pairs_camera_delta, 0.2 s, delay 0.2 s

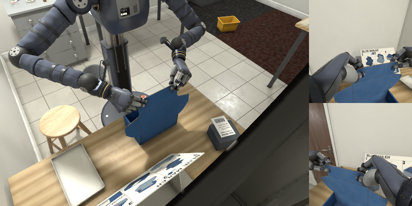R -46 -1 788, 72 28 63, 55 32 -77, 0, tips 16 38 124, 24 52 126, 6 50 125, -9 40 59, -21 39 53. L 77 -66 849, -42 91 8, -55 -32 77, 0, tips 15 -40 124, 23 -54 126, 6 -53 124, -10 -40 59, -21 -40 54. Base. Camera 1665, 1 -65 -76

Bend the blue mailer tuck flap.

R: position x=-25 y=-14 z=+38 rotation rx=-20.3 ry=+11.3 rz=-10.0 grip=+1 thumb thumb_x=+0 thumb_y=+16 thumb_z=-6 index index_x=-3 index_y=-11 index_z=-5 middle middle_x=-1 middle_y=-6 middle_z=-3 ring ring_x=-1 ring_y=+1 ring_z=-2 little little_x=+0 little_y=+1 little_z=-1 | L: position x=-26 y=-15 z=+35 rotation rx=-20.6 ry=+10.8 rz=-9.7 thumb thumb_x=+1 thumb_y=-16 thumb_z=-6 index index_x=-2 index_y=+11 index_z=-4 middle middle_x=+0 middle_y=+5 middle_z=-3 ring ring_x=-1 ring_y=-2 ring_z=-2 little little_x=+0 little_y=-1 little_z=-2 | base forward=+0 left=+0 turn_left=+0.0
